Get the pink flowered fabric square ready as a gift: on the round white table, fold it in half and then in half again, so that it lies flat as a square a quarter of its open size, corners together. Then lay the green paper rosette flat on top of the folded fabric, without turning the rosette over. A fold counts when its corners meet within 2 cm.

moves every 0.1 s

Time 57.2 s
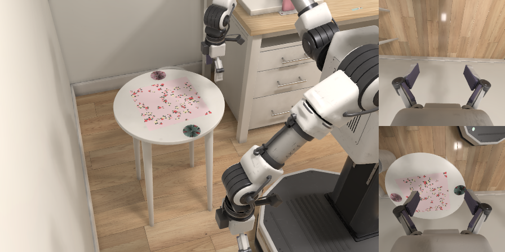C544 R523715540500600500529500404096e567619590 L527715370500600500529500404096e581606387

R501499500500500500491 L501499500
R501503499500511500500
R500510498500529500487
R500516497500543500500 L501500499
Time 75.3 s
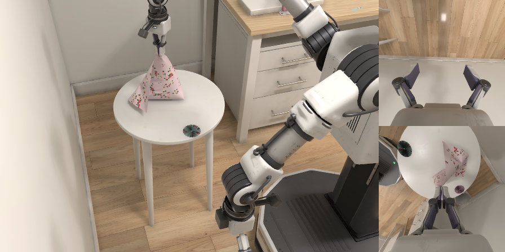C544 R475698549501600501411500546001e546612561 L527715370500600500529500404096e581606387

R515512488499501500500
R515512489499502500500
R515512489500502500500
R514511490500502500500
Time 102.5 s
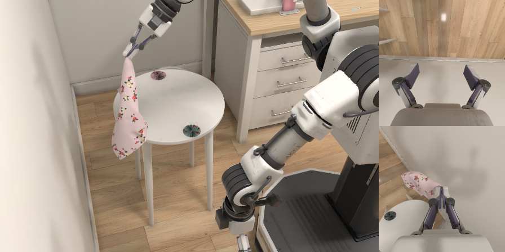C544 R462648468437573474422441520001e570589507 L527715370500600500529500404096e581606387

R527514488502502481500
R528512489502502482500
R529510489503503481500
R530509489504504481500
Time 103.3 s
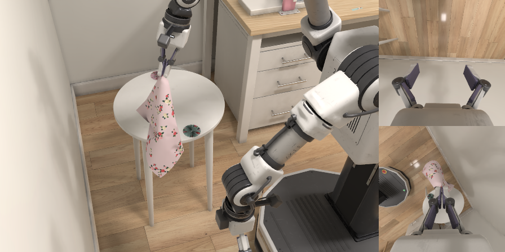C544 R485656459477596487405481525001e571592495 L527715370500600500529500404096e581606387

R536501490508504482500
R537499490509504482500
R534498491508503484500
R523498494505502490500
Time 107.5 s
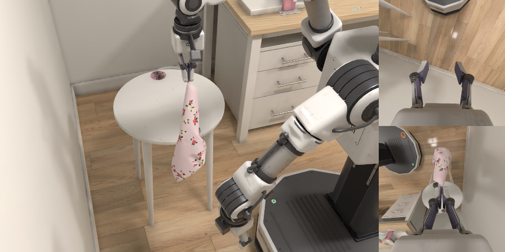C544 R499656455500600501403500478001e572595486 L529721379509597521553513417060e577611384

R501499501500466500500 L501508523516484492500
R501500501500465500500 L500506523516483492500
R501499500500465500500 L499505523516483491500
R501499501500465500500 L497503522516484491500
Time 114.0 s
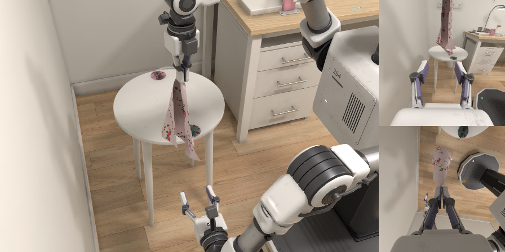C544 R496656454500600500584500554001e568597486 L505714403471500596596500529060e563648367

R501500502500499500500
hold
R501499501
hold
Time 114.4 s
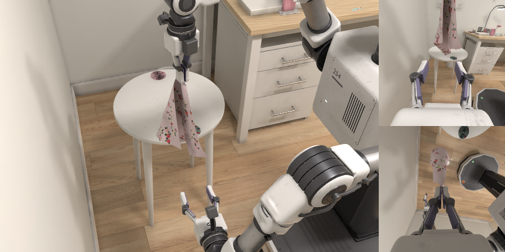C544 R496656454500600500584500555001e568597487 L505714403471500596596500529060e563648367

hold
hold
hold
hold
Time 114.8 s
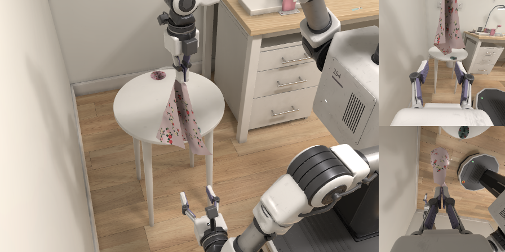C544 R496656454500600500584500555001e568597486 L505714403471500596596500529060e563649367

hold
hold
hold
hold
hold
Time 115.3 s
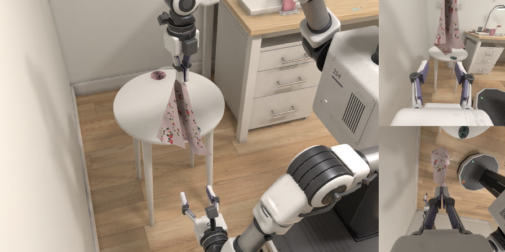C544 R496656454500600500584500555001e568597486 L505714403471500596596500529060e563649367

hold
hold
hold
hold
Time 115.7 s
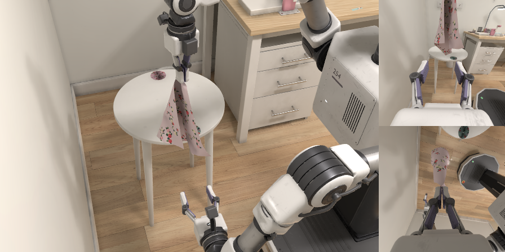C544 R496656454500600500584500555001e568597486 L505714403471500596596500529060e563649367

hold
hold
hold
hold
L508498509502494501497
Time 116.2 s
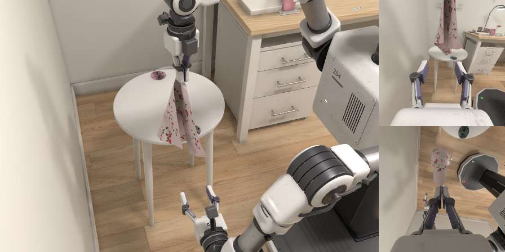C544 R496656454500600500584500555001e568597486 L505714403471500596596500529060e563649367

L515496518503487502494
L520495524503483503500
L520495523503483503500
L520496522503484502500
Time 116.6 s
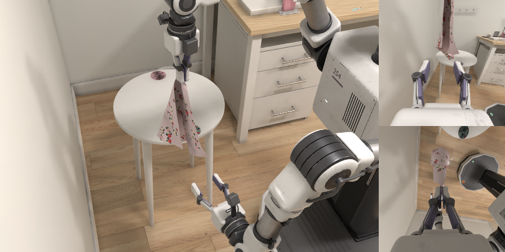C544 R496655454500600500584500555001e568597486 L512713411450494586586501550054e564641370

L520497522503484502495
L520496523503484502500
L520496523504484502497
L519496522504484503500
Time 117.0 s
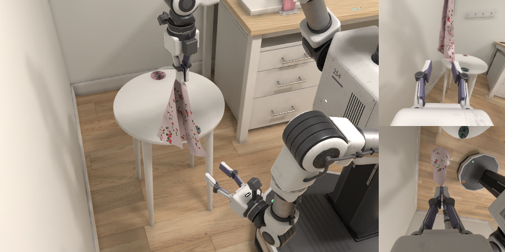C544 R496656454500600500584500555001e568597486 L520711420432490573573500568046e561638380

L518497520503485503500
L513498514502490502500
hold
hold
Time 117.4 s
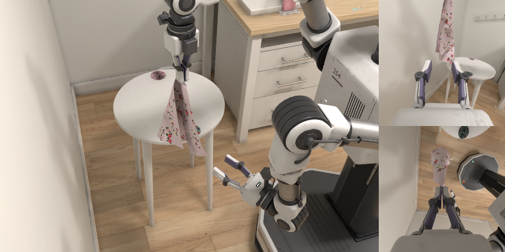C544 R496656454500600500584500555001e568597486 L524711424424487564564500577046e557640393

hold
hold
hold
L491497509
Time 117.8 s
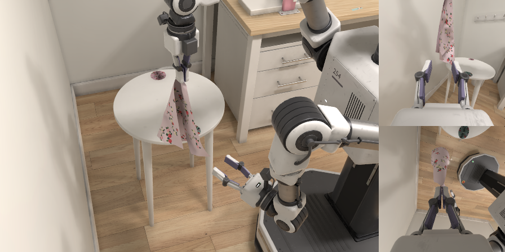C544 R496656454500600500584500555001e568597486 L524711424424486564564500577046e557640392

L481496517500500500496
L474495524
L475495523500500500493
L480495518
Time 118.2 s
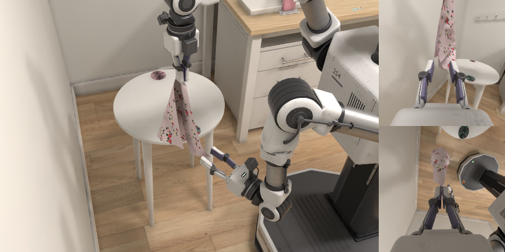C544 R496656454500600500584500555001e568597486 L514709432425486564565500576036e557639407

L486496512
L493498507
hold
hold
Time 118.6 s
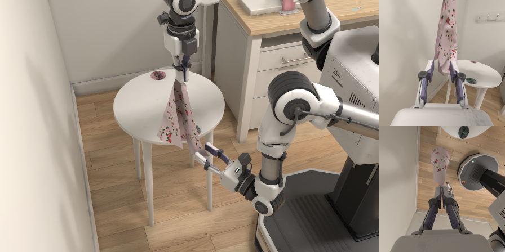C544 R496656454500600500584500555001e568597486 L511709435424486564565500576036e557639412

L501499500500500500486
hold
L501499500
hold
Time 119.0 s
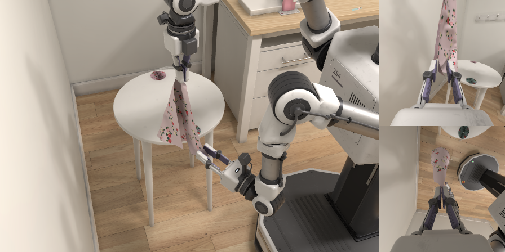C544 R496656454500600500584500555001e568597486 L511709435424486564565500576022e557639412

L501499500500500500488
hold
hold
hold
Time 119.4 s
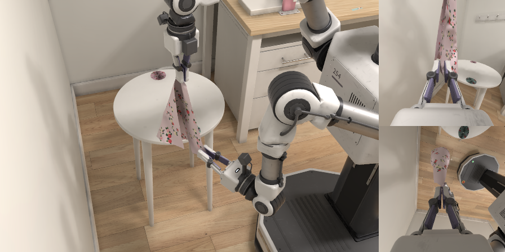C544 R496656454500600500584500555001e568597486 L511709435424486564565500576010e557638412

L501499500500500500495
L501499500500500500495
hold
hold
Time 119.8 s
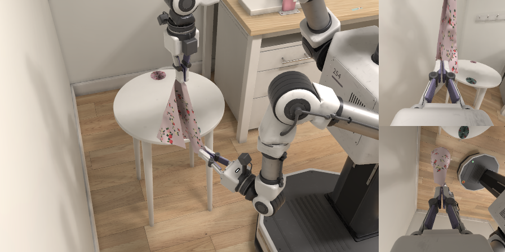C544 R496656454500600500584500555001e568597486 L511709435424487564565500576002e557638412

hold
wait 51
L501500499
hold
hold
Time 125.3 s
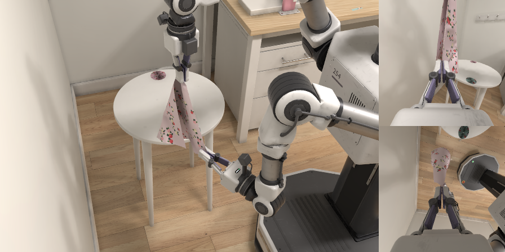C544 R496656454500600500584500555001e568597486 L511709434424486564565500576002e557639412

hold
hold
hold
hold
